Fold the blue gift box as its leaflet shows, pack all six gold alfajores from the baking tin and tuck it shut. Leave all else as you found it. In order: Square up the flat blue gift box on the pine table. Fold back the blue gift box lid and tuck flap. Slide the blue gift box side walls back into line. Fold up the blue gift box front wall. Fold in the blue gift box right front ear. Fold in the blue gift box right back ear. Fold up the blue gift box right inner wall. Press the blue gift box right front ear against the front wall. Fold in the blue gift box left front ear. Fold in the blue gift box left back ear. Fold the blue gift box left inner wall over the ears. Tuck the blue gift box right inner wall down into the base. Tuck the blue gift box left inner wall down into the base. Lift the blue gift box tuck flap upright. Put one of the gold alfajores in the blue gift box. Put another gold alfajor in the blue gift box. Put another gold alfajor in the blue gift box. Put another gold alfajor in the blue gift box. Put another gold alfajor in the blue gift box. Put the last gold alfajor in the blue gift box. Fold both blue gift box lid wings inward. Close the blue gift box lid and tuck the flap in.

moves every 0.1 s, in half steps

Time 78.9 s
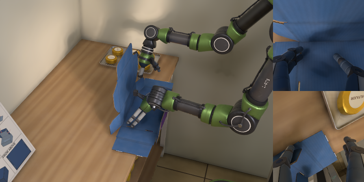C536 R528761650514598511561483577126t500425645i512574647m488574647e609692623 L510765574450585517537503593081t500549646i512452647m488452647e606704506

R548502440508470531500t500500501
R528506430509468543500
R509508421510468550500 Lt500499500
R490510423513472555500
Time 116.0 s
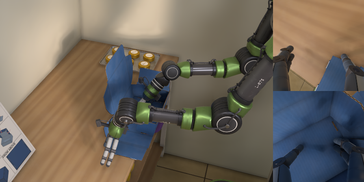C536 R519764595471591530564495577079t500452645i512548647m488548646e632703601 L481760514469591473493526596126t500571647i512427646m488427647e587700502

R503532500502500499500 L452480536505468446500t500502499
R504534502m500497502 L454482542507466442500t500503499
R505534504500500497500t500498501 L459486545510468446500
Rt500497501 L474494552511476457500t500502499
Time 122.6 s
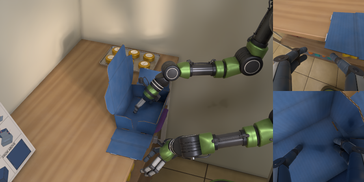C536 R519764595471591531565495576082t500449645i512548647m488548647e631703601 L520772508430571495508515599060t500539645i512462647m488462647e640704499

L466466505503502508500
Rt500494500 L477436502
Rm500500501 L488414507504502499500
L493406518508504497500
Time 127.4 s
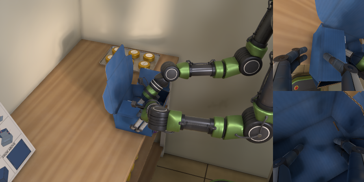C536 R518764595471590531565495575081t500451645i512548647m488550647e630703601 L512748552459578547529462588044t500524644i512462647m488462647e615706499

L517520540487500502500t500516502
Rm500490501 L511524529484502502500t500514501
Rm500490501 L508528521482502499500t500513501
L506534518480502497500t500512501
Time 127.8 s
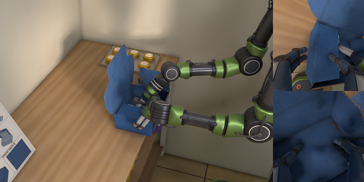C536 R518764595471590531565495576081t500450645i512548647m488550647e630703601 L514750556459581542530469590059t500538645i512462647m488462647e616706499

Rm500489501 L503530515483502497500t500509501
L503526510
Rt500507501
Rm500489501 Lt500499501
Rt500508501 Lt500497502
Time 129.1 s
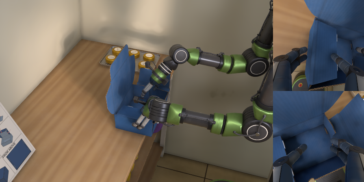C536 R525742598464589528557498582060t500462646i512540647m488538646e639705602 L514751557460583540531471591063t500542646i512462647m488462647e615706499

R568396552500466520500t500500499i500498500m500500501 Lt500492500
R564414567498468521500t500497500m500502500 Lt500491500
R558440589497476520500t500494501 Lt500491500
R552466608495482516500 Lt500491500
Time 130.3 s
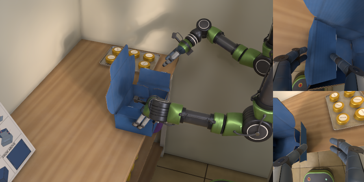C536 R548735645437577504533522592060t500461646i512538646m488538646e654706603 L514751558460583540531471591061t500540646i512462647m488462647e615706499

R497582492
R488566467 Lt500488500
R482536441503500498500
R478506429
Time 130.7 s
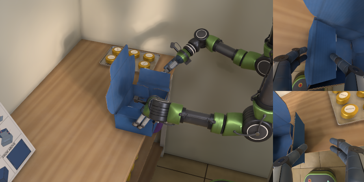C536 R546745640437577504533522592060t500461646i512538646m488538646e656706602 L514751558460583540531471591061t500540646i512462647m488462647e615706499

R475484422502500499500 Lt500488499
R473476420494500502500
R471480417486500505500 Lt500487499
R473488416479500508500
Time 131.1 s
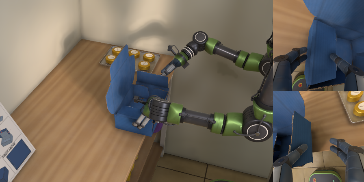C536 R542742626436577501533526591060t500461646i512538646m488538646e659706600 L514751558460583540531471591060t500540646i512462647m488462647e615706499

R473500416476500511500
R475512419474500512500
R475524426476498508500t500499500
R475534436486496501500
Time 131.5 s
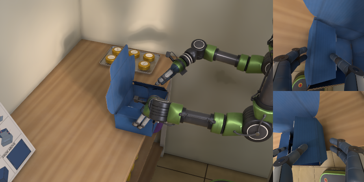C536 R538744612432573490531541586059t500462646i512538646m488538646e661706600 L514751558460583540531471591060t500540646i512462647m488462647e615706499

R476542451500490487500 Lt500487499
R475546463513488478500t500498500
R481544474521488475500
R488536484521492477500
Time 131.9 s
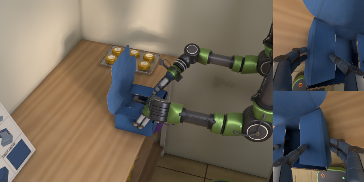C536 R534751606441580491530531590060t500460645i512538646m488538646e655706603 L514752558460583539531472591058t500538645i512462647m488462647e615706499

R494522492515496487500
hold
Lt500490500
hold
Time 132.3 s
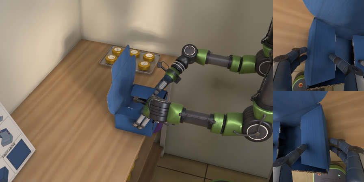C536 R534753606444583495530526592061t500460645i512538646m488538646e653706603 L514752558460583539531472591058t500537645i512462647m488462647e615706499

hold
Rt500501500 Lt500491500
R499506498503498498500t500505500i500495500m500495500 Lt500491499
R496516495511498492500 Lt500492499
R495526494518498487500t500505500i500495500
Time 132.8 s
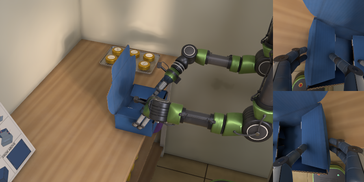C536 R534754606446584496530524592056t500462645i512535647m488535646e653706604 L514752557460583539531472591058t500538646i512462647m488462647e615706499

R495528494520498487500t500499500i500495500m500495500
R495526496519500489500t500498500i500495500m500495500 Lt500492500
R497522500517500493500i500495500m500500501 Lt500493500
R500520503515500494500t500503500i500499500m500499500
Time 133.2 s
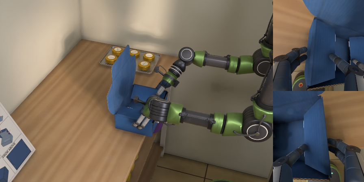C536 R533758605451587505530512595053t500461645i512531647m488532647e650706604 L514752557460583539531472591058t500538645i512462647m488462647e615706499

R501518504514500495500t500514498i500493499m500492499
R501518504514500495500t500511499i500496499m500494499 Lt500493500
R501516504516500495500t500506499i500496499
R501516504516500495500t500504500i500494499m500495499 Lt500493500
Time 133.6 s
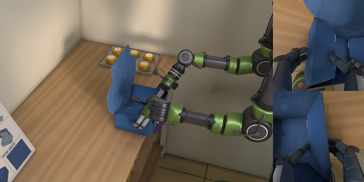C536 R534761606454588512531503595041t500469645i512528646m488528646e650706604 L514752557460583539531472591059t500538645i512462647m488462647e615706499

R502516506516500495500t500505500i500493499m500494499
R503516508i500493499 Lt500494500
R503512510502500499500t500506499i500494499m500495499
R505506514491500502500t500507498i500493499m500495499
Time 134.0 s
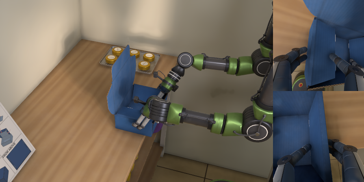C536 R534763608456588518531496595032t500473645i512522645m488523645e649706604 L514752557460583539531472591059t500538645i512462647m488462647e615706499

R505502516485500503500t500508498i500493499m500494499
R505498516482500506500t500509498i500494499m500495499
R505496514482500506500t500509498i500495499m500495499 Lt500494500
R503496510485500506500t500509498i500495499m500495499
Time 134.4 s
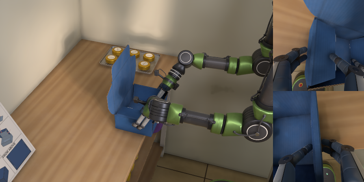C536 R535763610453588510530506595022t500477644i512515644m488517644e650706604 L514752557460583539531472591059t500539645i512462647m488462647e615706499

R503496508486500505500t500511497i500495499m500495499
Rt500512497i500495499m500495499
Rt500513496i500495499m500495499
R501498504t500514496i500494499m500494499
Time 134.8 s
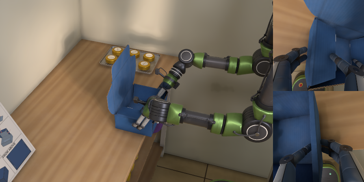C536 R535763610452587504530512595018t500478644i512512644m488514644e650706604 L514752557460583539531472591060t500539645i512462647m488462647e615706499

Rt500515495i500493498m500494499
R500500500t500516494m500493498 L501500502500500500500
Rt500517494i500491497m500492497
Rt500517494i500491497m500491497
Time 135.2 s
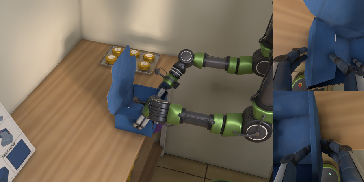C536 R535763610452587504530512595014t500481644i512511644m488512644e650706604 L514752558461583540531471591058t500538645i512462647m488462647e615706499

Ri500489496m500490497
Rt500516494i500489496m500489496
Rt500511496i500491497m500491497 Lt500497500
R503498500 L502502499
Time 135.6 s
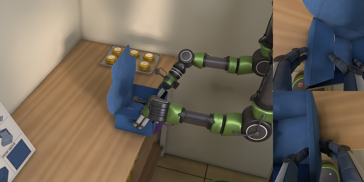C536 R535763610452587505530512595005t500487642i512508644m488510644e651706604 L514752558460583540531471591056t500535645i512462647m488462647e615706499

R503496500497500500500t500508497i500492497m500492497 L505506496496498501500t500500501
R502496503496500501500 L506508495494498502500
L508510497492498503500t500500501
R501496502494500502500 L508512497t500499500
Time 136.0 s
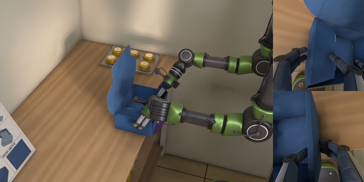C536 R535763610452587503530514594005t500486643i512508644m488509644e651706604 L514752557459583538530473591059t500538646i512462647m488462647e616706499

R501496502492500503500t500512495i500491496m500491497 Lt500499499
R502496503490500503500t500510496i500492497m500492497 L507512500t500499499
R502496503488500504500
R501496502488500504500m500492497
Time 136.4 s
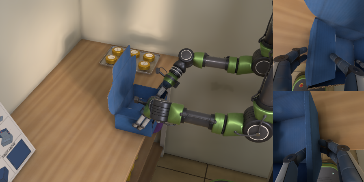C536 R535763611450587498530519593005t500486643i512507644m488509644e650706604 L514752557459583537530474592060t500540645i512462647m488462647e616706499

R501496502t500512496i500492497m500491497
Rt500514494i500490496m500489496
Rt500516493i500489495m500487495
Rt500518492i500488495m500486494
Rt500519491i500487494
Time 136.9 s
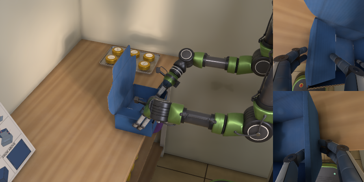C536 R535763611449586496530522593004t500486644i512506644m488509644e650706604 L514752557459583537530473592060t500539645i512462647m488462647e616706499

L506506498t500501501i500496500m500497500
L502482496t500509501i500490500m500490500
L498450491494500499500t500511500
L494412489491500504500t500511500
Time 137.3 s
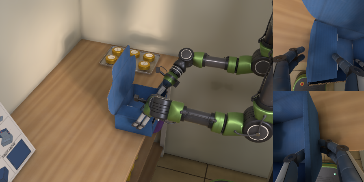C536 R535763611449586496530522593004t500486644i512506644m488509644e650706604 L514748556459584536530475592076t500548646i512454647m488454647e616706499

L494390489485500506500t500508499
L498382494480500510500
L499382506477500509500t500499500
L505410536483500507500t500497500
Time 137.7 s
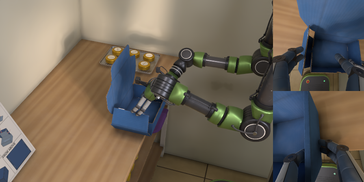C536 R535763611449586496530522593004t500486644i512506644m488509644e650706604 L513729555455585527531487594083t500552645i512453647m488452647e614706500

L511442572t500496500
L516476605503500500500
R502498499 L518496621510500497500
L516516620518500497500
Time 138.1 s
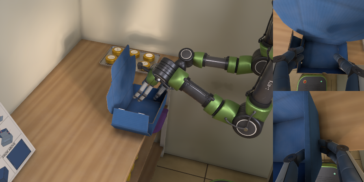C536 R535763611450586496530522593004t500486644i512506644m488509644e650706604 L515724573455585527530486594080t500549645i512453647m488452647e609705503

L511532609524500495500
L505554594531500495500
L499570583535500494500
L499582573535498494500
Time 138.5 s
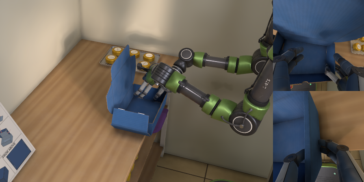C536 R535763611449586496530522593004t500486644i512506644m488509644e650706604 L516733589458581541530470591080t500549645i512453647m488452647e608705506

L499584566535498494500
L500576557530498493500
L502566546525498494500
Rm500485493 L504556539521498495500
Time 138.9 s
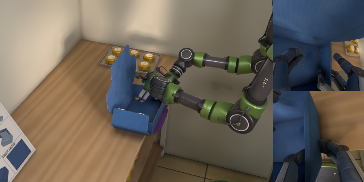C536 R535763611450586496530522593004t500486644i512506644m488509644e650706604 L516746600460575553527454585080t500549645i512452647m488452647e606704508

L505548534516498495500
L505534524512500496500
L504516512507500500500
hold
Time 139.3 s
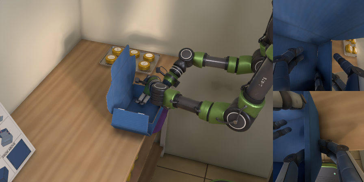C536 R535763611449586496530522593004t500486644i512506644m488508644e650706604 L516751604461572558526448581080t500549645i512453647m488452647e604704509

L502500499
hold
hold
R502500499508502497500t500517493i500489495m500487494 L502504499
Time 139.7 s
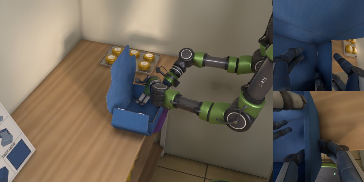C536 R535763611450586496530522593004t500486644i512506644m488508644e650706604 L516751604461571558526448581080t500549645i512452647m488452647e604704509

R502502496516502495500t500514494i500490496m500488495 L503510500
R502502493522502493500t500512495i500492496m500490496 L503514500500502500500
R502502493522502493500t500509497i500494498m500492497 L503514500
R504502495516500495500t500506498i500496498m500494498 L500518497
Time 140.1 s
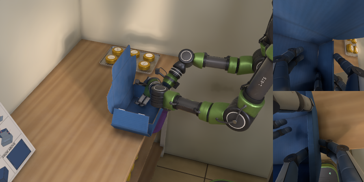C536 R535763610453588507532510594005t500486644i512507645m488509644e651706604 L517754604462572559527448581080t500549645i512453647m488452647e603704510

Rt500505498m500495498 L501520494
Rt500506498i500494498m500494498 L501524494
Rt500507497i500493497m500493497 L501528494
Rt500509497i500492497m500492497 L502532493t500496501
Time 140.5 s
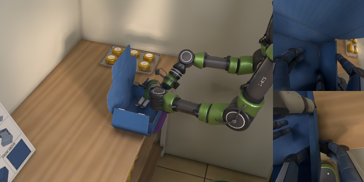C536 R535763610453588509532507595005t500486644i512508645m488509645e651706604 L516756603462570560527447580086t500556644i512452647m488452647e602703510

L502536493t500493502
L504534495t500489502
Lt500485502
Lt500481502
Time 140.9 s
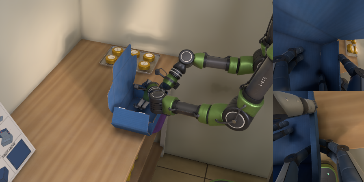C536 R535763610453588509532507595005t500486644i512508645m488509645e651706604 L516757603462569562527445579092t500561644i512452647m488452647e602703510

Lt500478502
Lt500476502
L504526499t500474502
Lt500473502
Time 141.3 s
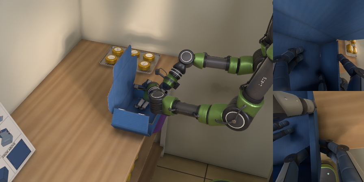C536 R535763610453588509532507595005t500486644i512508645m488509645e651706604 L516757603462568562527444578089t500559644i512452647m488452647e602703510

Lt500471502
Lt500470501
Lt500469501
Lt500469500
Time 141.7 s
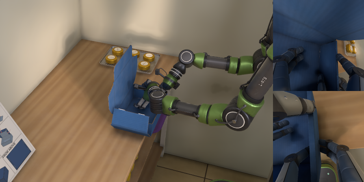C536 R535763610453588509532507595005t500486644i512508645m488508645e651706604 L516756603462568563527444578086t500556645i512452647m488452647e602703510

Lt500468500
Lt500467499
Rt500513495i500489495m500489495 L503522498t500489501i500505500m500505500
Rt500518492i500485493m500485493 L504498499t500497501
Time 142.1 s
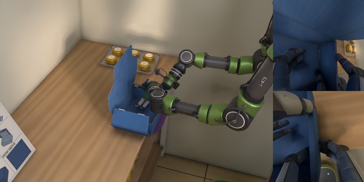C536 R535763610453588509532507595004t500486644i512507645m488508645e651706604 L516756603462569562527444578084t500555645i512454647m488454647e602703510

Rt500518491i500485492 L506470498486500501500t500499501
R503502498t500519491i500484492m500484492 L507438485481502501500i500505500m500505500
L508412467476502505500t500499500i500505500m500505500
L508398440470500510500i500501500m500501500
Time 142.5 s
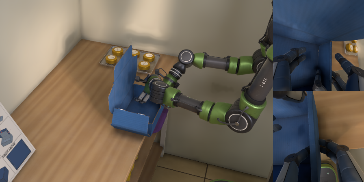C536 R535763610453588509532507595003t500487644i512507645m488508644e651706604 L517746600462574555529453583077t500554646i512460647m488460647e605704508

L507400418464498512500t500492500i500505500m500505500
L505410399462496513500t500495500i500502500m500502500
L503426386463496515500t500488500
L501440377466494515500t500498500i500502500m500502500
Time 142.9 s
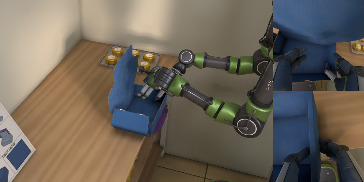C536 R535763610453588509531507595003t500487644i512507645m488508644e651706604 L517732583454580538530474592067t500546646i512462647m488462647e611705504

L499452371469494515500t500489499i500509499m500510499
L494464368475494513500t500496500i500500499m500500499
L486478366483496510500t500495500i500498500m500498500
L477492365494498505500
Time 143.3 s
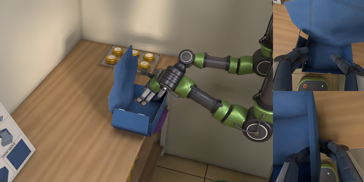C536 R535763610453588509531507595003t500487644i512507645m488508644e651706604 L515726560447581526528488595059t500540646i512463646m488464646e617706499

L472502364501500502500
L468506362506500501500
L470512368507500500500
L472522381507500500500
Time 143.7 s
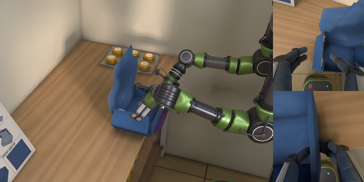C536 R535763610453588509532507595003t500487644i512507645m488508644e651706604 L510727538447580529529485595060t500539646i512462647m488462647e618706498

L478540407509500498500
L485566436510500497500
L494580472510498497500
L505574506510498497500
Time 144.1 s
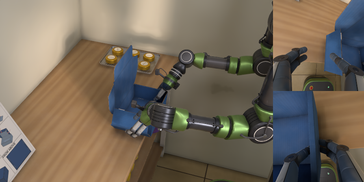C536 R535763610453588509532507595003t500487644i512507645m488508644e651706604 L508738528449579534528479594060t500539646i512462647m488462647e617706498

L515554537510498497500
L524530562514500495500
L529514576518500494500
L532510583521500495500
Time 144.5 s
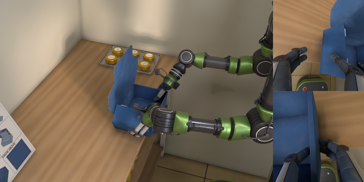C536 R535763610453588509532507595003t500487644i512507645m488508644e651706604 L511743538451577540527470591060t500539646i512462647m488462647e620706498

L531514582518500494500
L525522578512504493500
L519530570501508492500
Rt500518492 L514536559491510492500
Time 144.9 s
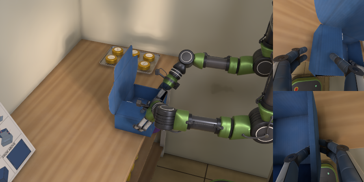C536 R535763610453588509532507595003t500487644i512507645m488508644e651706604 L515747551455577545528464589060t500539646i512462647m488462647e621706498

L509538546482510493500
L507534530479508495500
L506526518479506498500
L504516509
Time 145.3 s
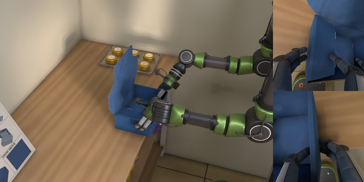C536 R535763610453588509532507595003t500487644i512507645m488508644e651706604 L516753556459583538531474591060t500539646i512462647m488462647e618706499

hold
L503502500497500500500t500500499
L502500499
hold
Li500503500m500503500
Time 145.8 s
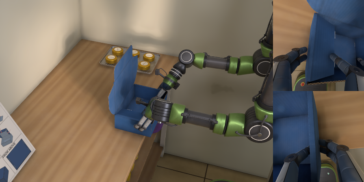C536 R535763610453588509532507595003t500487644i512507645m488508644e651706604 L516754556459584536531475592060t500539645i512462647m488462647e617706499

L503508500493500500500t500500501i500505500m500505500
L501520502484502502500
L502528503477502502500i500505500m500505500
L502528503477502502500i500505500m500499500
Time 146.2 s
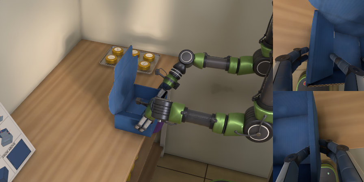C536 R535763610453588509532507595003t500487644i512507645m488508644e651706604 L516756556459586530532482593057t500540646i512467647m488465647e616706499

L503522500480500503500i500505500m500499500
L500518497484500505500t500496500i500502500m500503500
L499516496486500505500t500487498i500508498m500511498
L499516496486500505500t500478495i500515496m500517496
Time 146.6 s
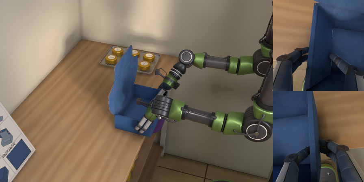C536 R535763610453588509532507595004t500487644i512507645m488508644e651706604 L516760556457588521532493594051t500537645i512469647m488468647e616706500

L499514496486500505500t500483496i500513497m500513497
L501516494484500505500t500484496i500517496m500516497
L502516496485500503500t500489498i500519496m500517497
L502518496485500503500t500489498i500518496m500517497
